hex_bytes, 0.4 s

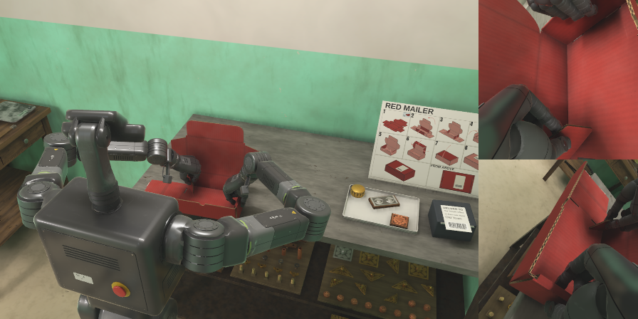R -29 1063 1161, 18 98 8, -93 15 33, 0, tips 16 34 123, 18 52 122, 6 47 62, -10 42 56, -22 42 51. L -206 1052 1275, -7 95 29, -97 0 -23, 0, tips 16 -40 124, 17 -51 125, 6 -45 62, -10 -43 56, -22 -42 50. Base. Camera 1944, -2 60 80, 100 3 0

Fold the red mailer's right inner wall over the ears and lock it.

7FC801803800800800FFF8008008008008008008008008008008008008008008007B98016E78028207FBFFF7E29798A97BD6898C4800800800800800800800800800800800800
